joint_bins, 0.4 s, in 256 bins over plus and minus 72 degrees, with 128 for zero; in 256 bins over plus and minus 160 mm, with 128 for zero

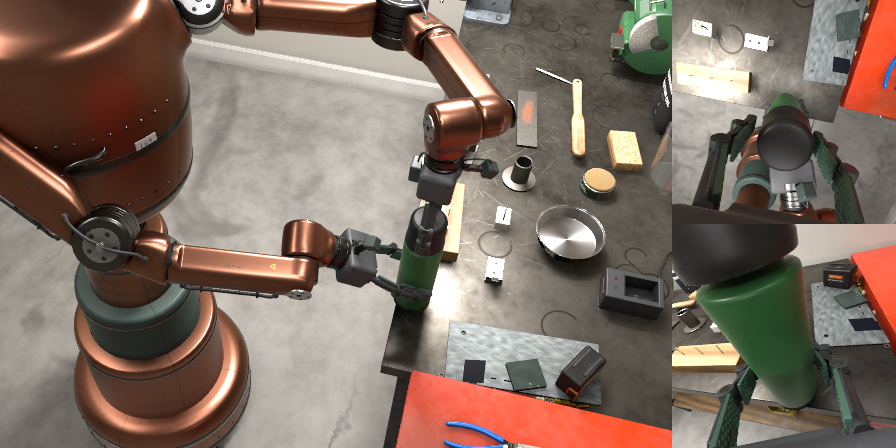R joints 55 -17 -51 39 -132 22 -15, 538 449 80, 38 78 -50, 90 -44 0, 72. L joints 48 74 -35 83 -97 100 57, 538 452 240, 0 0 -100, 66 -75 -1, 84. Torso joints 563. Camera 1182 -180 1360, -52 34 -79, 52 86 3

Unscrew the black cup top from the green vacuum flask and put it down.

128 128 128 128 128 128 128 118 129 129 125 128 130 126 53 82 128
